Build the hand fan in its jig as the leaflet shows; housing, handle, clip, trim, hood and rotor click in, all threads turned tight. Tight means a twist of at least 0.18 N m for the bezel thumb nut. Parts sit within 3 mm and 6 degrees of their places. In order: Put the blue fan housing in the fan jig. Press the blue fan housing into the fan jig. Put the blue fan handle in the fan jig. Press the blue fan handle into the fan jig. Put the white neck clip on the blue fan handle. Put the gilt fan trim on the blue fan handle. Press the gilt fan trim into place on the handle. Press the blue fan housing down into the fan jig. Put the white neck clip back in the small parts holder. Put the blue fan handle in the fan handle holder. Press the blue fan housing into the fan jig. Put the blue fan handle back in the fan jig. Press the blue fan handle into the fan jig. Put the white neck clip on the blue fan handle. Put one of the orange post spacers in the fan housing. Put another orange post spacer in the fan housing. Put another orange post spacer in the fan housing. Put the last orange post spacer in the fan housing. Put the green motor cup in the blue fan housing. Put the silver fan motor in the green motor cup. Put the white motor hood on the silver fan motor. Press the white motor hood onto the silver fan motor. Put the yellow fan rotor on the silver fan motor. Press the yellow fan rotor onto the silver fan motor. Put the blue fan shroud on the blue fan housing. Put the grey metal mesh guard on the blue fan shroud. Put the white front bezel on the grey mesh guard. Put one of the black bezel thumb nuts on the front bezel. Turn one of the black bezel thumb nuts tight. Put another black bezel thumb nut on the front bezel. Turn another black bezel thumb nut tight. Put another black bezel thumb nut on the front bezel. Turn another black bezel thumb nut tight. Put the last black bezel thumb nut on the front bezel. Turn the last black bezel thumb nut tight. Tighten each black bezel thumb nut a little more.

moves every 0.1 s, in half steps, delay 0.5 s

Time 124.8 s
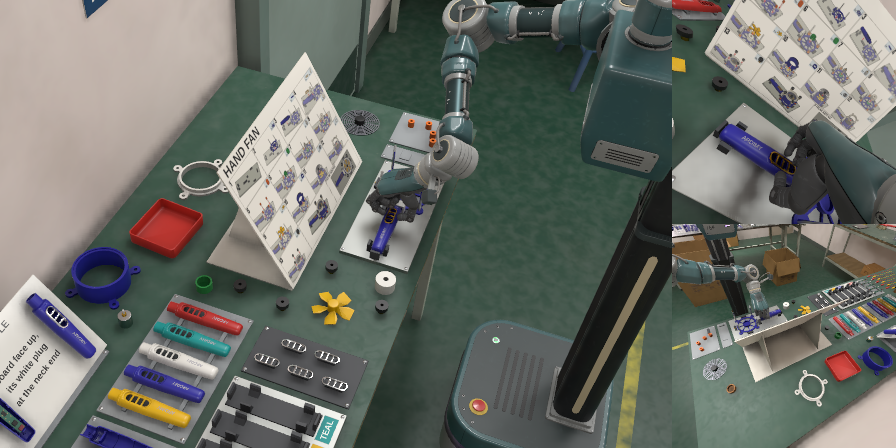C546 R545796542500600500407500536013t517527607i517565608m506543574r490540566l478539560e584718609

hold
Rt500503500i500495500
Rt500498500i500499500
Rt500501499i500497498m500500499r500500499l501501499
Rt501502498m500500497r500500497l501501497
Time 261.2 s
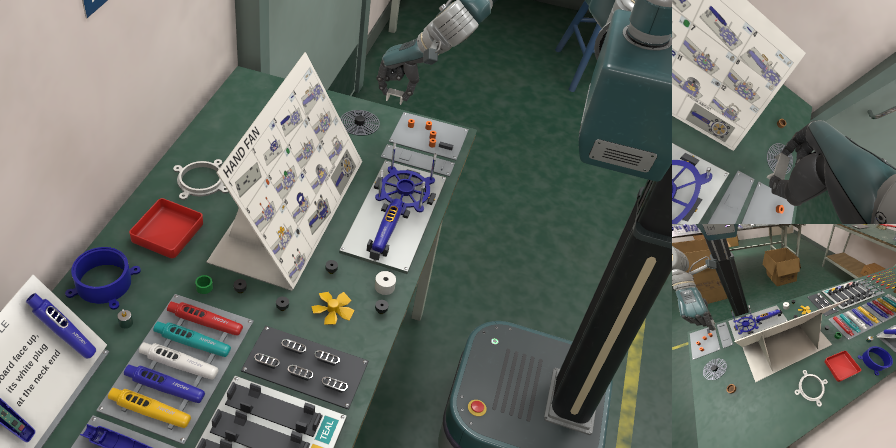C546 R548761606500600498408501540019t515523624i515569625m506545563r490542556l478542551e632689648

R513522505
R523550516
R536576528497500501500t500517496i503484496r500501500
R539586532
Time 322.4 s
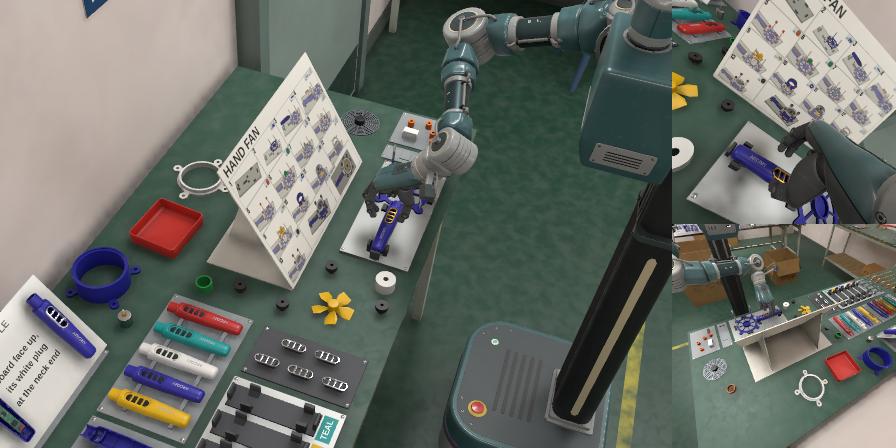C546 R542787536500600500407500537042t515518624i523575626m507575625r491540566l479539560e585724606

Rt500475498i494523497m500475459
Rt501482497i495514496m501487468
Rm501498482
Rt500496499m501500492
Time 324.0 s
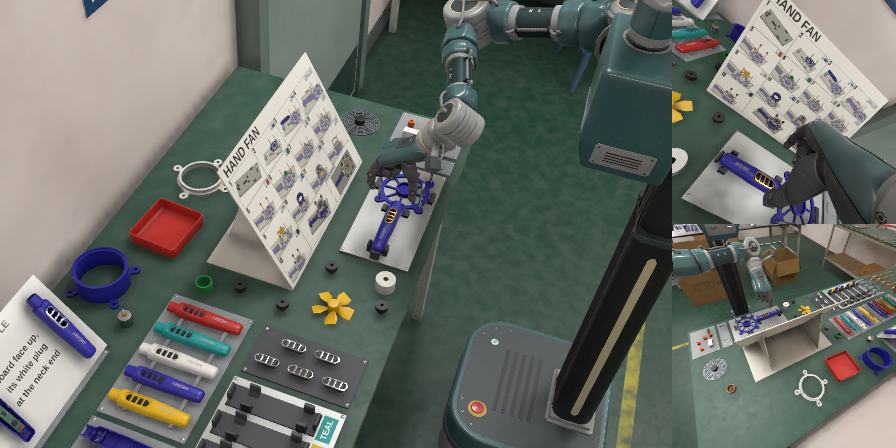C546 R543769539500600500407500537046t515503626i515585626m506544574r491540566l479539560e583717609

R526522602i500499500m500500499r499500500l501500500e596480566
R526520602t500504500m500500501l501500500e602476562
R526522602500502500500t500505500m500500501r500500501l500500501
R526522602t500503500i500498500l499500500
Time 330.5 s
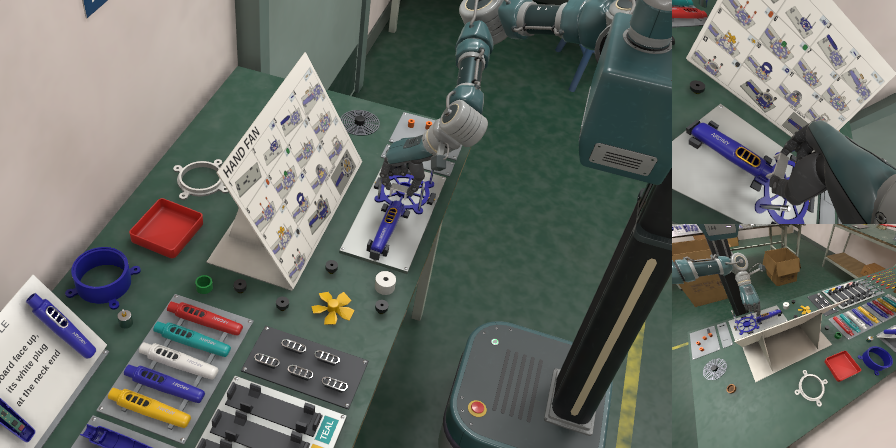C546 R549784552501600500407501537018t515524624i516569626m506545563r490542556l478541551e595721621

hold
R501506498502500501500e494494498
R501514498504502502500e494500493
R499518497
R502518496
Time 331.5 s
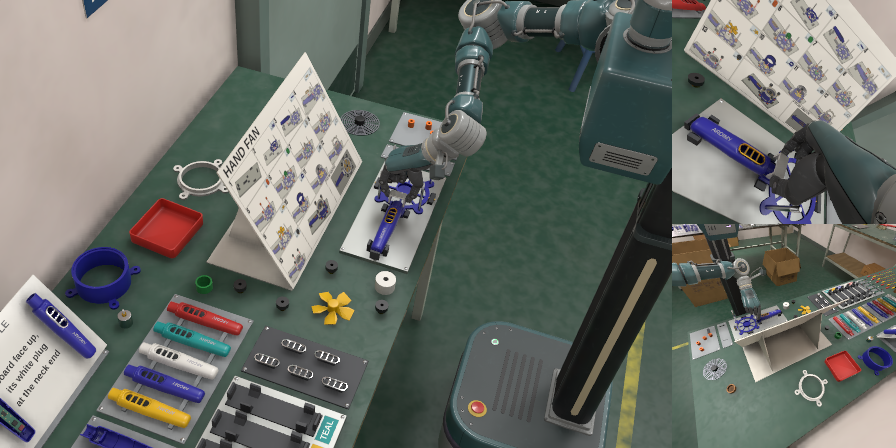C546 R549789552501600501407500537018t515524624i516569626m506545563r490542556l478541551e595723620

hold
hold
hold
hold
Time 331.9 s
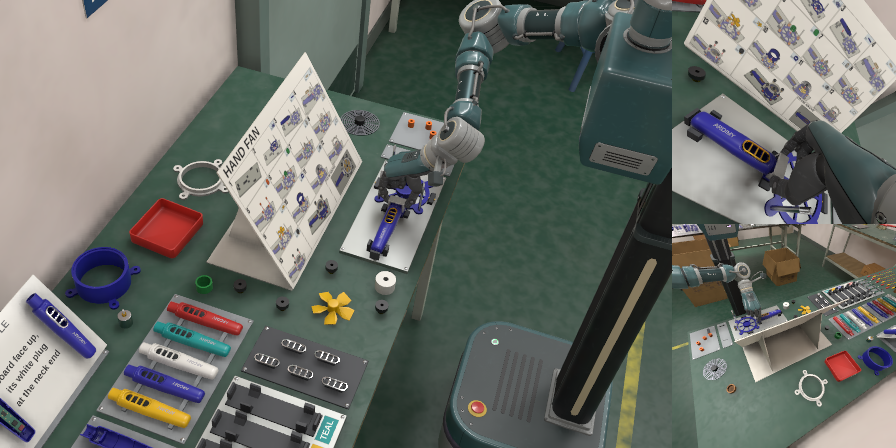C546 R549793552501600501407500537018t515524624i516569626m506545563r490542556l478541551e596725619

Rt504529490i504471489m500500501r500501500l500500501
Rt506544479i507457477r500501501
R501504498t507549475i508454473r500501500
R503510497499500502500i508453472l500500499
R503516497m500500499
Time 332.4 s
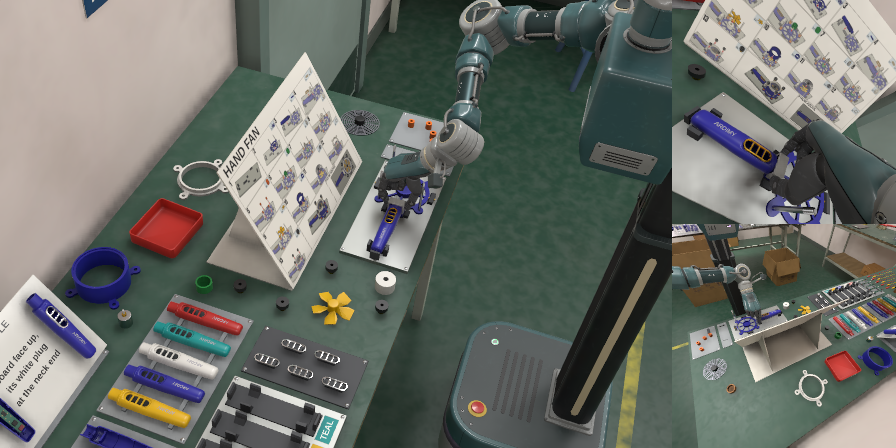C546 R549794552501600501407500537018t515524624i516569626m506545563r490542556l478541551e596726619

R503522499t507546476
R503526499t507545477
R502530501t506546476i510451474
R502528501
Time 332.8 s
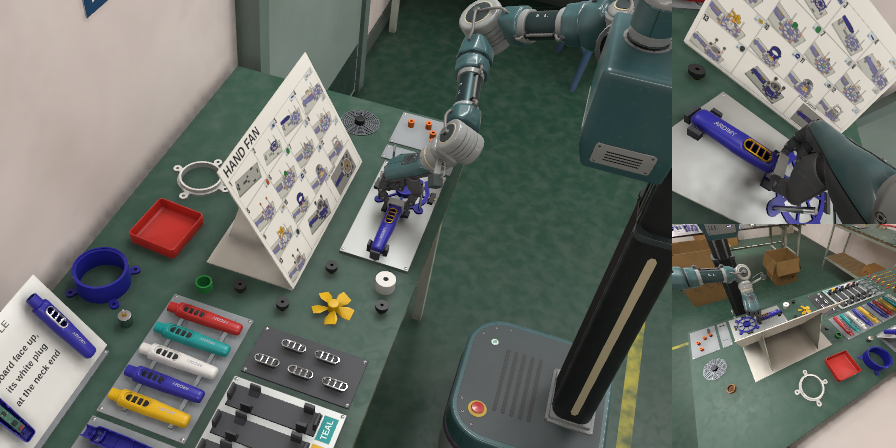C546 R549794552500600501407500537017t516526624i515569625m506545564r490543557l478541552e596726619

hold
hold
R499516502
R497506503e498494504
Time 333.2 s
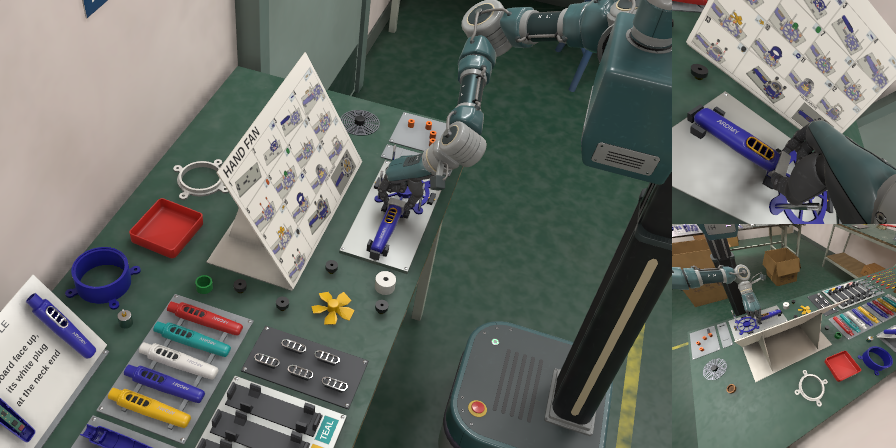C546 R550795551499600500407499537015t515528623i514571624m506545563r490543556l478541551e597727619

R495502502
R495498502
hold
hold
Rt505542478i509452477r500500499
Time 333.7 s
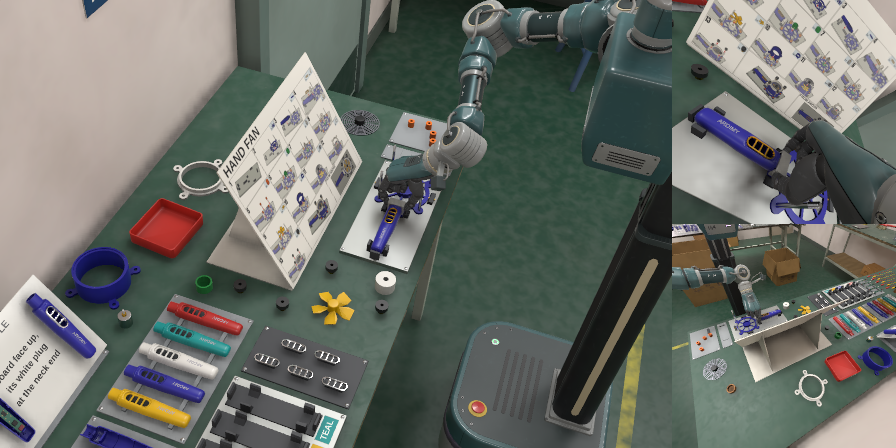C546 R550795551499600500407499537015t515529623i514572624m506545563r490543556l478541551e597727619

R495498502t504536484i507458483m500501499
R495494502t503529489i506465488r500501499l500501499
R496490500t502521493i504473493m500501499
R498490499t500516496i502481496
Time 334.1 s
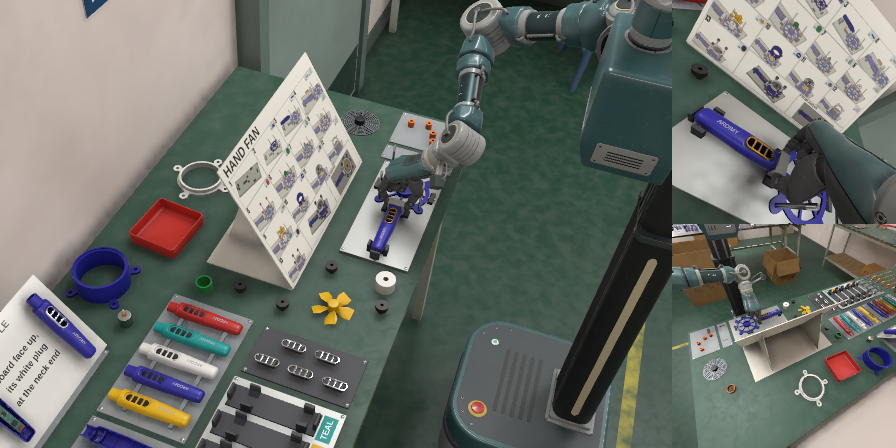C546 R550795551500600500407500537015t515528623i514572624m506545563r490543556l478541551e596726619

Rt500514497i502486497l501500500
Rt500513497i501488497
Rt500512497i501490498m500499501
Rt500511498i501491498r499499500l500500501
Rt500510498
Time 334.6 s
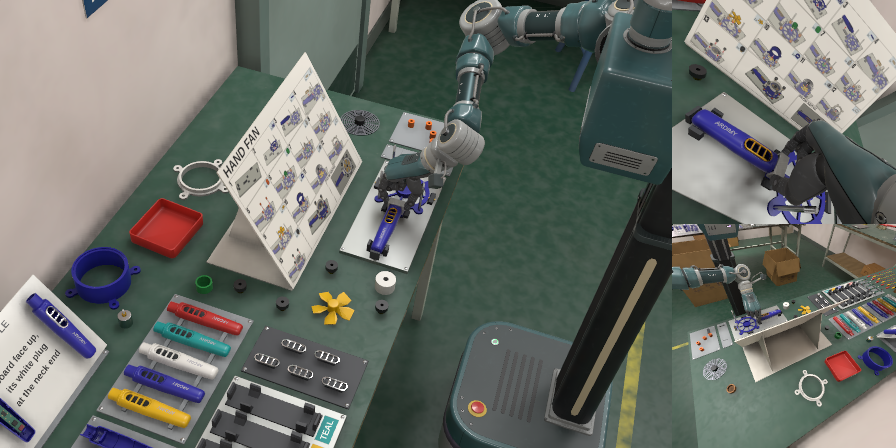C546 R549794552500600501407500537018t516525624i515570625m506546562r490544555l477542550e596726619

Rt500509498i501491498
Ri501492498
Rt500507499i501494499
Rt500502500i500498500
Rt500499500i500501500
Rt500499500i500501500
Rt500499500i500502500
Rt500498500i500502500
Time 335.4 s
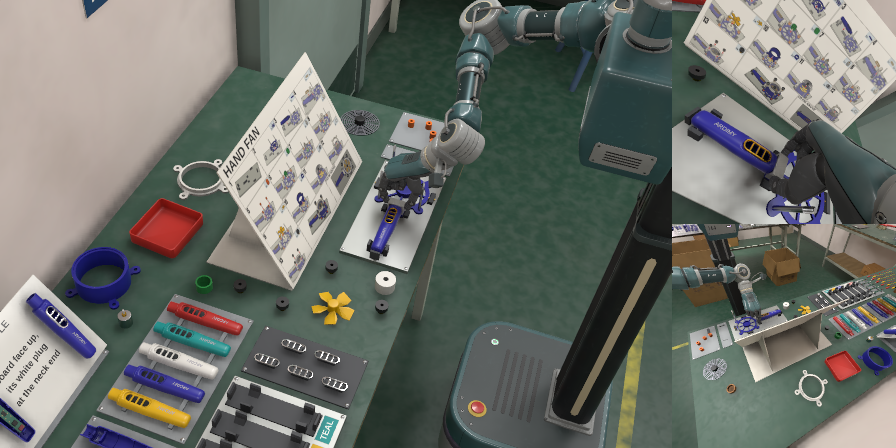C546 R549794552500600501407500537019t516523625i515570625m506545563r489543556l478542551e596726619

Rt500495500i500505500m500500502r500499501l500499501
Rm500499506r500499502l501498504
Rm500498507r501498506l501499503
Rt499499500m500499507r500499504l501498505
Rm500500506r501497504l500500503
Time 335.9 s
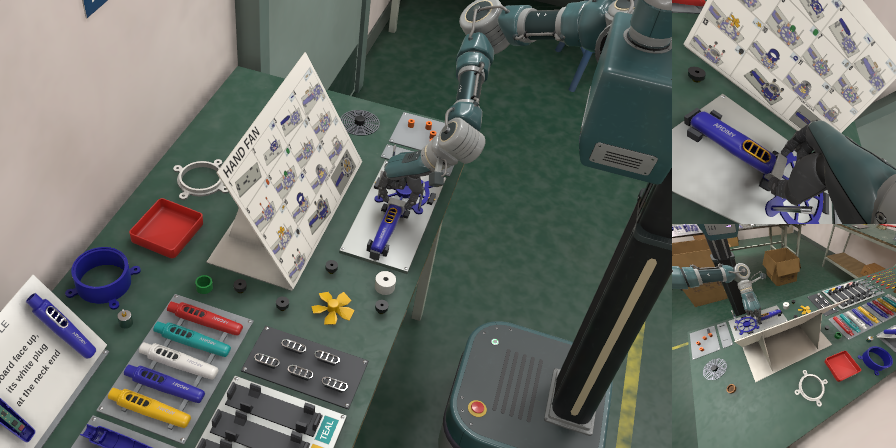C546 R549793552500600501407499537022t516521625i515572626m506545563r489543556l478542551e596725619

Rr500498503l500500503
Rr500499503l501500502
Rl500500502
Rl500500501
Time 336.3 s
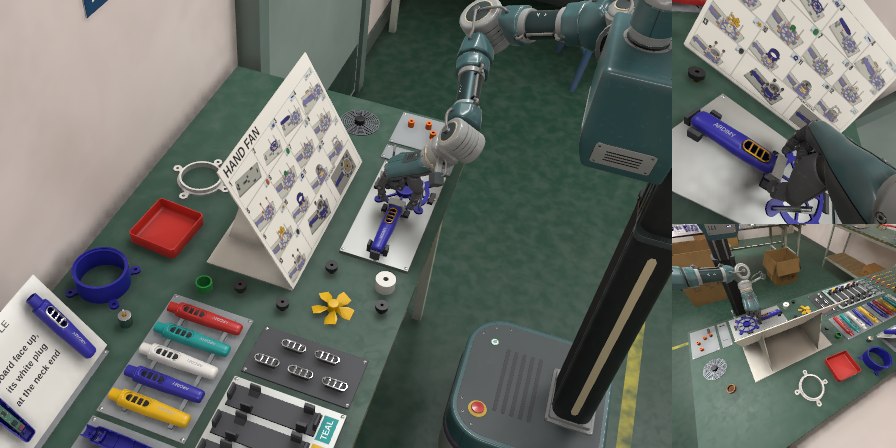C546 R549793552500600501407499537028t516517625i515576626m506544568r490542558l478541554e596725619

R501496498r500501501l500500501
R501478498r500501501
R501458498r500501501l501499501
R501442498r500500501e492470510
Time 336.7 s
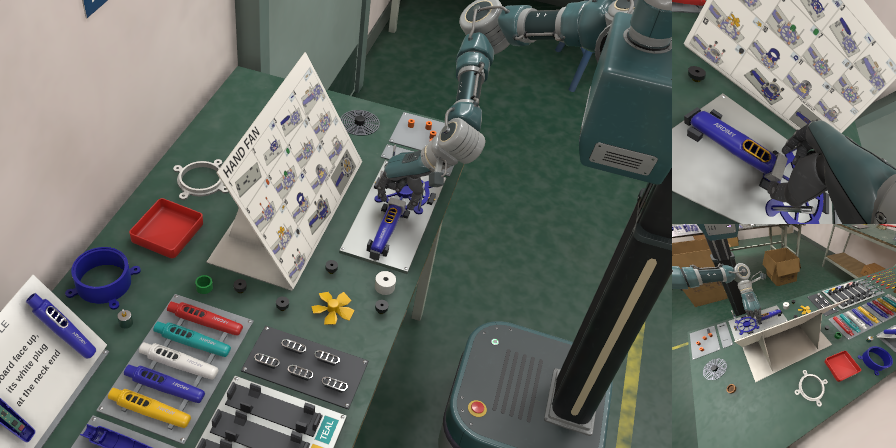C546 R549793552500600501407499537029t515517625i515577626m506543574r490539564l478540558e596725619

R501438498r500500501e489466511
R501444498e492470510
R502458496
R501472498
R501482498
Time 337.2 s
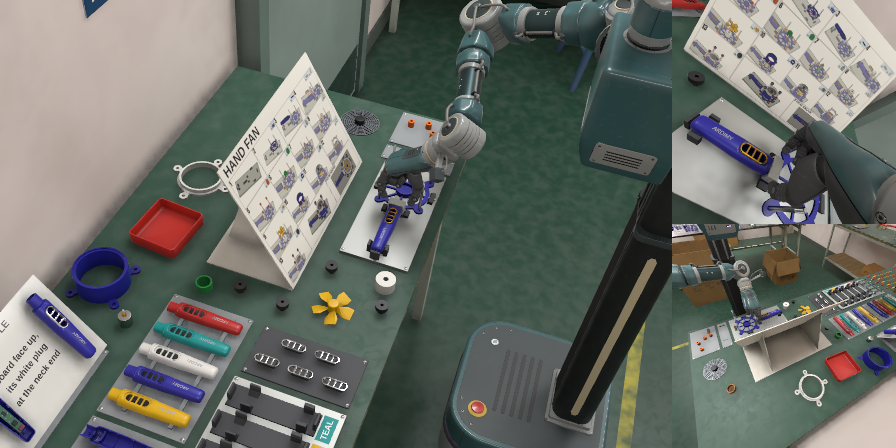C546 R549789552500600501407499538029t515517625i515577626m506543574r490540565l478540559e596724620

hold
hold
hold
Ri501501500m500500501
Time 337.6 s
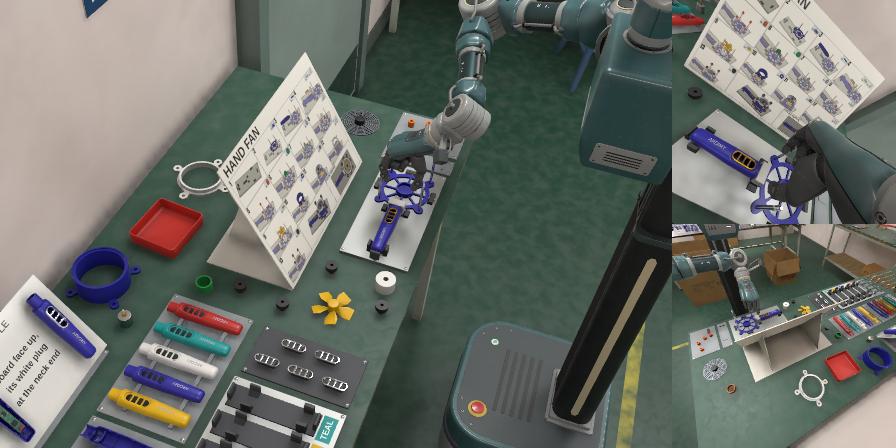C546 R549778552500600501407499538029t515517625i515577626m506543574r490540566l479539560e594718622

Rt500494501i502508501m499501512
Rt500483501i505518501m498512533
Rt500476499i505525499m499541547
Rt501478497i506518498m501555536
Ri505511497m502545517
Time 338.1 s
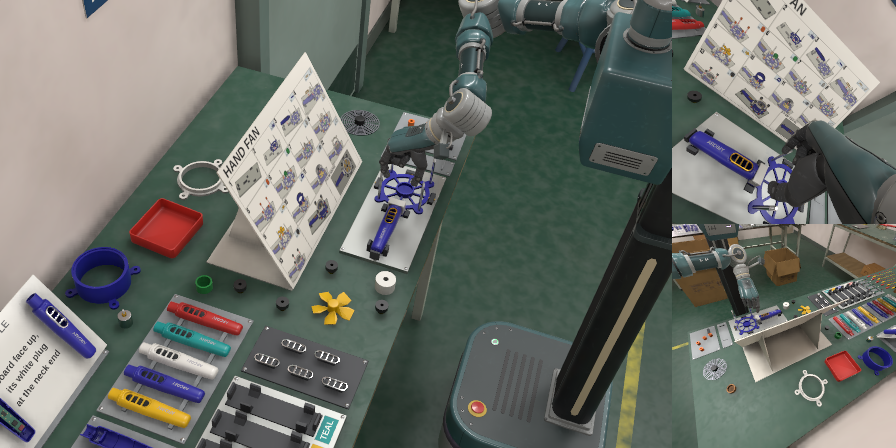C546 R549776552500600501407499537029t515517625i515577626m506543574r490540566l479539560e594717622

Ri503504499m501527502
hold
hold
R505472509500502500500t500505501i500490501m500492500
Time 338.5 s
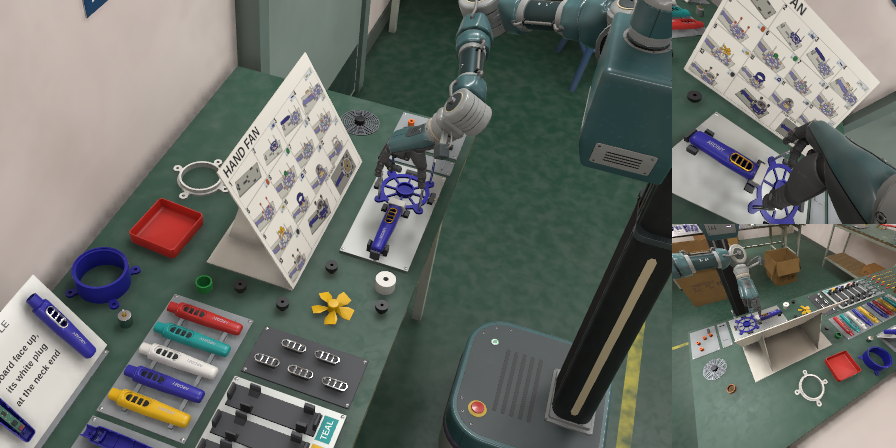C546 R549776552500600501407499537072t515497625i520599626m504567618r490540566l479539560e594717622

R510448524500504500500t500511501i500488501m500487500
R517454557500508500500t499513501i500489500m500488500e537464550
R526480589500510500500t499513500i500489500m500488500e569470568
R533504607500514500500t500512500i500488500m500488500e592478576
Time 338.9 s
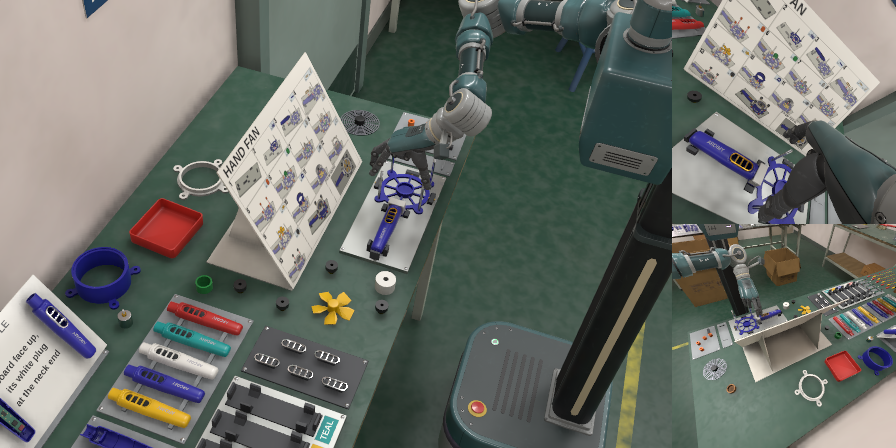C546 R549776552500600501407499537096t515488623i524606624m506605625r490540566l479539560e594717622

R534516610500514500500t500513500i500488500m500488500e601484569
R533522607500514500500t500513500i500488500m500488500e603484559
R532522605500514500500t500511500i500488500m500488500e605482550
R534524605501514498500t500510500i500488500m500488500e606480542
